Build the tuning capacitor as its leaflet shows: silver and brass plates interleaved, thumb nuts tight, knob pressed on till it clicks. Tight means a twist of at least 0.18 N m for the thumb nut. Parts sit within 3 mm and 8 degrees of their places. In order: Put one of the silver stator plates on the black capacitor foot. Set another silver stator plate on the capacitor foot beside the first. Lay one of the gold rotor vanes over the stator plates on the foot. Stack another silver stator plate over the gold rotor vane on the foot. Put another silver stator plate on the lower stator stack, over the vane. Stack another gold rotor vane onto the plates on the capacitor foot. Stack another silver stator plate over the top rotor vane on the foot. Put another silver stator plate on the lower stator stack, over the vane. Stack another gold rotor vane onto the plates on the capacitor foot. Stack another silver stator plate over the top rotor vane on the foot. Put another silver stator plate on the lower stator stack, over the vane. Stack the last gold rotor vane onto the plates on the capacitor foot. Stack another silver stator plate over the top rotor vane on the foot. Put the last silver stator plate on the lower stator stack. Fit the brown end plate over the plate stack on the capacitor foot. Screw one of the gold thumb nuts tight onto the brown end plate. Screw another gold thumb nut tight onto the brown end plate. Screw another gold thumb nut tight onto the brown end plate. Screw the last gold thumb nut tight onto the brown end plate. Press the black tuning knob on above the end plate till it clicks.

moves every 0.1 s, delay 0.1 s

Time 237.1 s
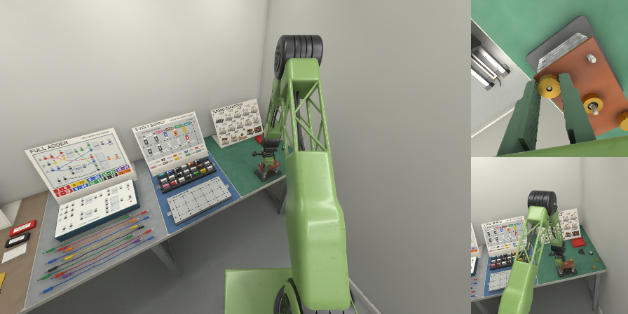C544 R547713440500600500486500599024e547540403 E499544

R500500500500541500500
R500500500500540500500
R500500500500540500500
R500500500500540500500
R500500500500540501500
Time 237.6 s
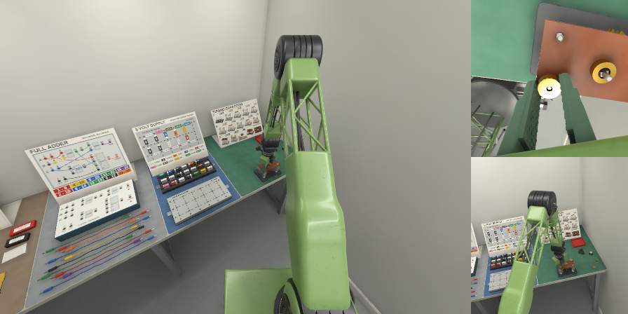C544 R547713440500600500565500576024e547540403 E499544

R500500500500540501500
R500500500500540500500
R500500500500540500500
R500500500500541500500
R500501500500540500500
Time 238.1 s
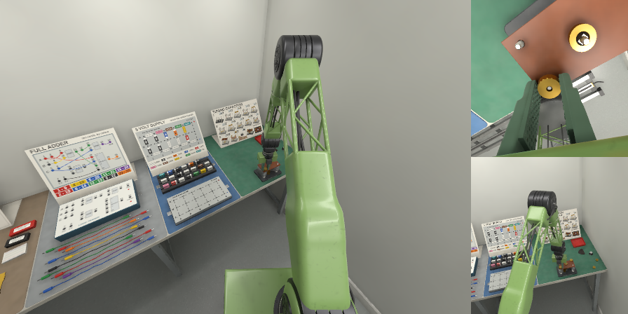C544 R547713440500600500598500519024e547540403 E499544

R500501500500540500500
R500501500500540500500
R500501500500540500500
R500501500500540500500
R500501500501540500500
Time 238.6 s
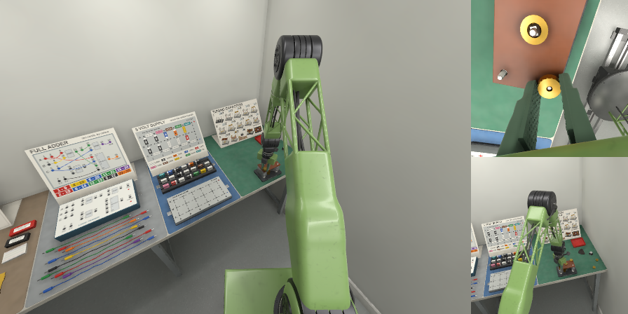C544 R547713440500600500580499440024e547540403 E499544

R500501500501541500500
R500501500500541501500
R500501500500538501500
R501501500500535500500
R501501500500534500500
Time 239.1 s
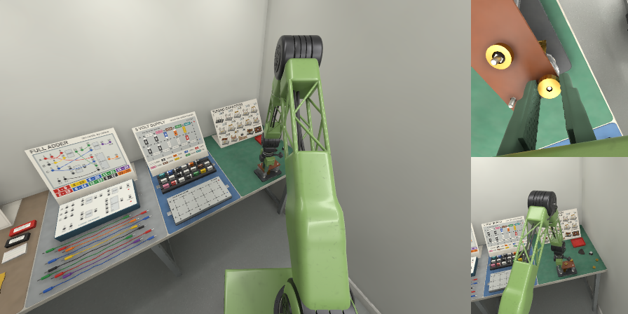C544 R547713440500600500525500403024e547540403 E499544

R500501500500535500500
R500501500500535500500
R500501500500534500500
R500500500500534500500
R500500500500532500500
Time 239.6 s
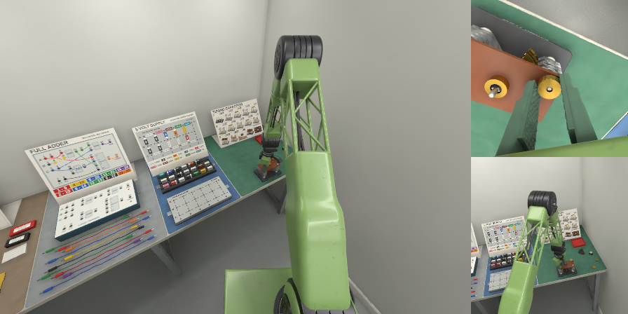C544 R547714440500600500458500409025e547540403 E499544

R500500500501521500500
hold
R500500500500503500500
hold
R500500500500501500510
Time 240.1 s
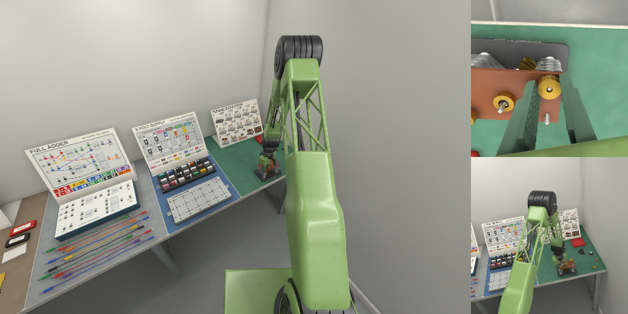C544 R547714440500600500432500427025e547540403 E499544

R500500500500501500509
hold
hold
hold
hold
R500491500
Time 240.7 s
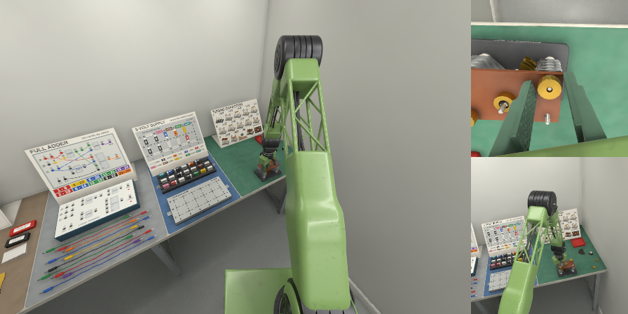C544 R547714440500600500431500427034e547540403 E499544

R501481501500499500500
R506472503500496500500
R514470507500491500500
R524477513500480500500
R531488517500470500500
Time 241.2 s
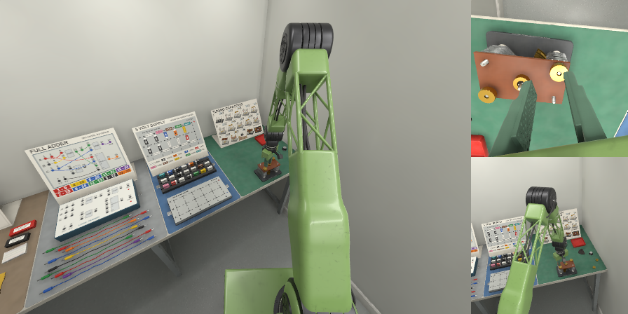C544 R551702443500600500439500420034e549532398 E499544

R533499518500466500500
R531504517500464500500
R529507516500464499500
R528509516500464499500
R529511515500464500500
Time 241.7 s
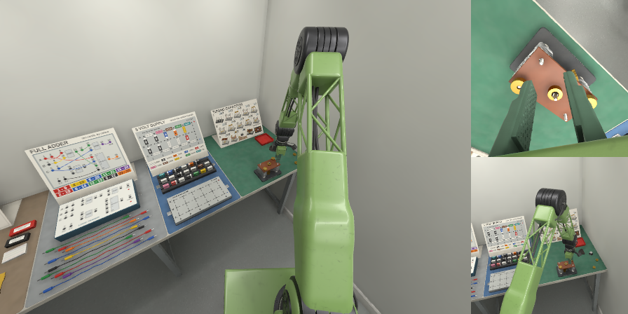C544 R568702452500600500500500400034e561535399 E499544

R528511515500464500500
R528512515500464500500
R527513514500463499500
R528514515500463499500
R528514515500463500500
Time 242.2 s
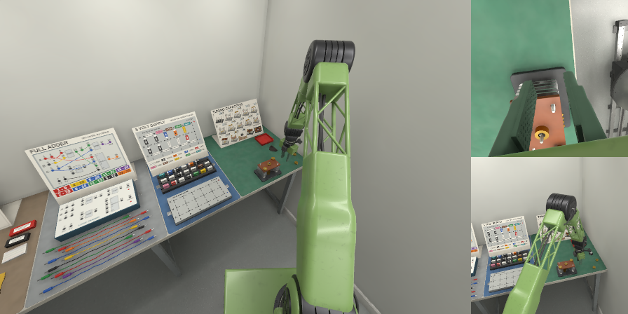C544 R582708459500600500558500419034e572543403 E499544

R528515515500463500500
R529516515501462500500
R529517516501463500500
R533520518500467500500
R535523519500472499500
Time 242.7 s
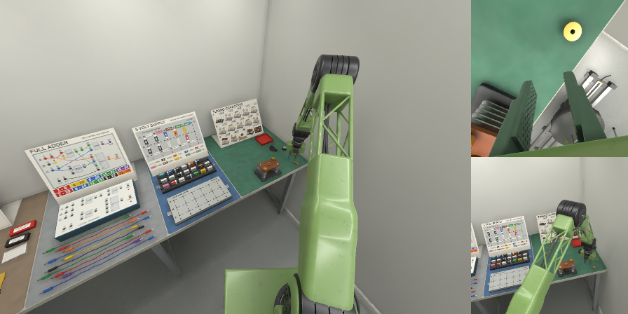C544 R597716468500600500597500476034e583555408 E499544

R529520516500483499500
R519514510501493500500
R509507505
hold
R500500500
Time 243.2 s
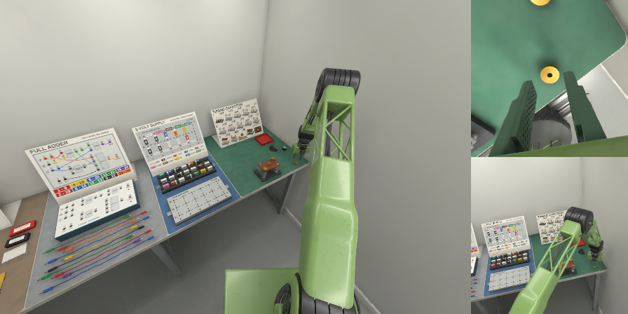C544 R610725475500600500600500504034e592566412 E499544

hold
R500501500
R500506500
R500512499
R500517500
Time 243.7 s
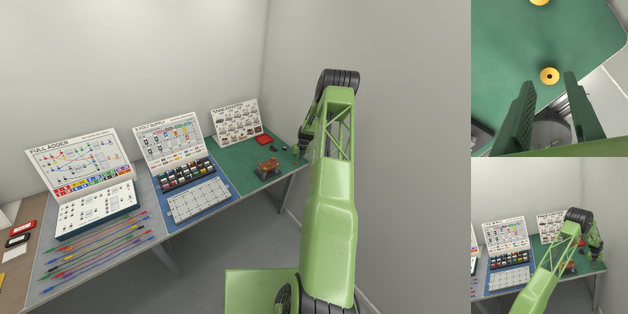C544 R610726475500600500600500503034e592567412 E499544

R500517500
R500514500
R500509500
hold
hold
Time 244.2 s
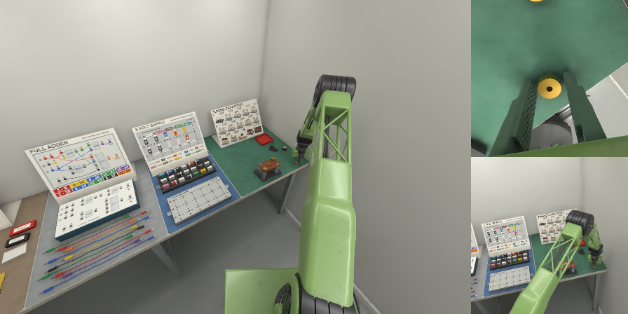C544 R610734475500600500600500503034e593573415 E499544

R500500500500500500486
hold
hold
hold
hold
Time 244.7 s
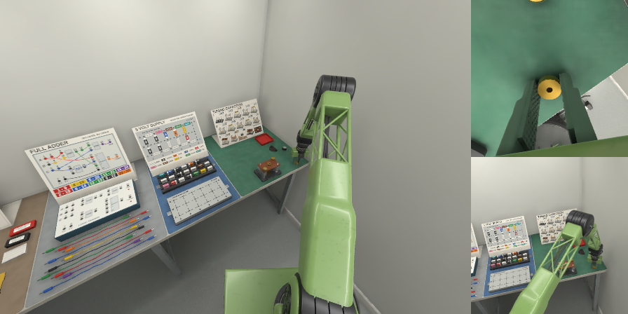C544 R610734475500600500600500503025e593573415 E499544

R500500500500500500492
hold
hold
R499492500
R498483499
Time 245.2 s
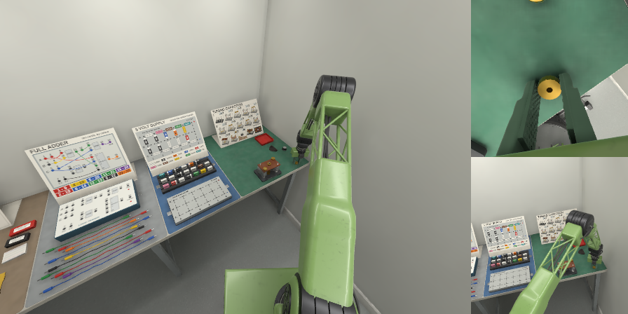C544 R610734475500600500600500503025e593573415 E499544

R491475495500494500500
R483472491499485500500
R481475490499475500500
R483482491500467500500
R485488492500463500500
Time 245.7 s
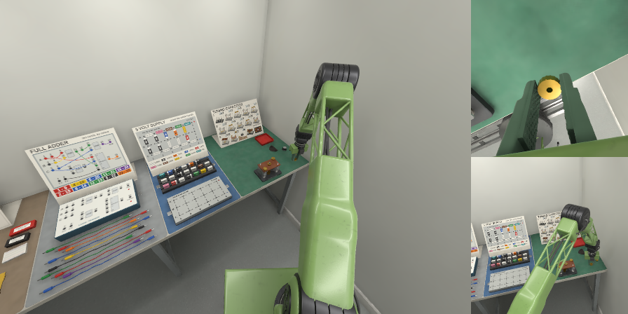C544 R603721471500600500595500531025e588562411 E499544

R485489492500463500500
R485489492500463500500
R485490492499463500500
R485490493499463500500
R485491492500463500500
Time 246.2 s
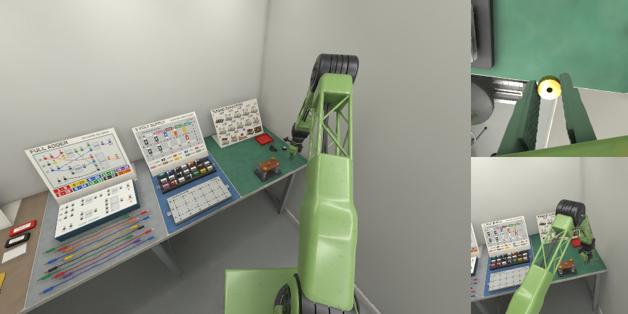C544 R596716467500600500558500581025e582554408 E499544

R485492492500463500500
R485491492500463500500
R484492492500463500500
R484492491500463500500
R484493492500463500500
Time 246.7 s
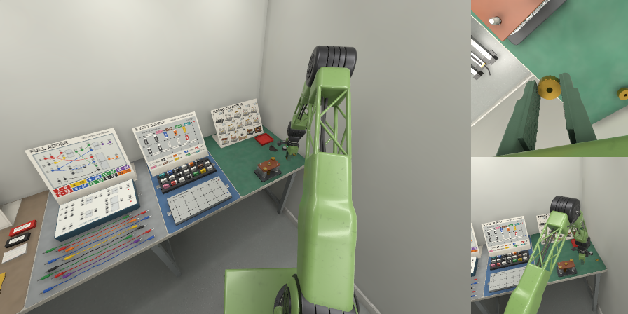C544 R588711463500600500492500600025e576548406 E499544

R484492492500463500500
R484492491500463500500
R483493490500463500500
R480494490500464500500
R477494488499467500500
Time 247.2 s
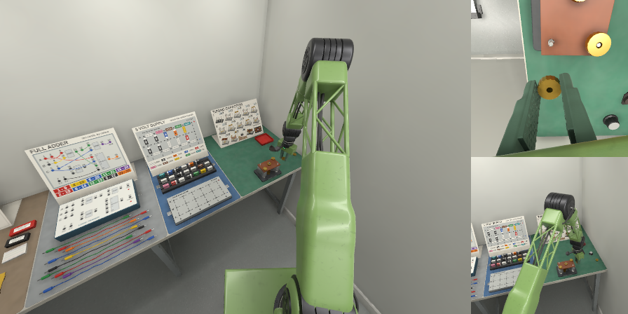C544 R578707457500600500425500566025e570542403 E499544

R479497489500479500500
R484501492500491500500
R492502496
hold
R500500499500500500500
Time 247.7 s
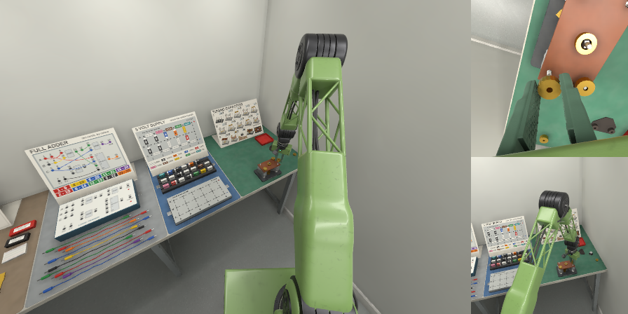C544 R570706453500600500410500544025e564539402 E499544

R500500500
R500501500
R500505500
R500509500
R500510500
R500508500
